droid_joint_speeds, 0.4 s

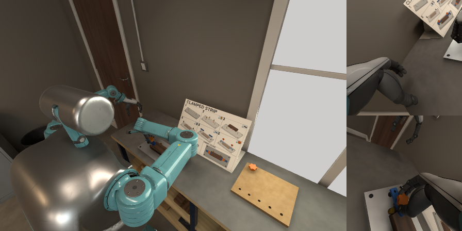R joints 90 1 -93 95 45 -74 73, 468 129 75, 0 1 -100, 89 46 0, 26, tips 8 25 123, 25 63 125, 7 70 126. L joints 82 67 -66 94 84 -62 -1, 567 356 150, -1 0 -100, -90 44 1, 69, tips 15 -5 125, 24 -88 126, 7 -88 126. Torso joints 256. Base. Camera -19 -474 760, 64 52 -56, 58 -81 -7

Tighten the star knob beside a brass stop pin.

[0.00, 0.00, 0.00, 0.00, 0.00, 0.00, 0.00, 0.70, -0.037, -0.079, 0.027, 0.008, 0.035, 0.011, 0.005, 0.055, 0.021, 0.00, 0.00, 0.00, 0.00, 0.00, 0.00, 0.00, 0.29, 0.000, 0.000, 0.000, 0.000, 0.000, 0.000, 0.000, 0.000, 0.000, 0.000, 0.000, 0.000, 0.000]
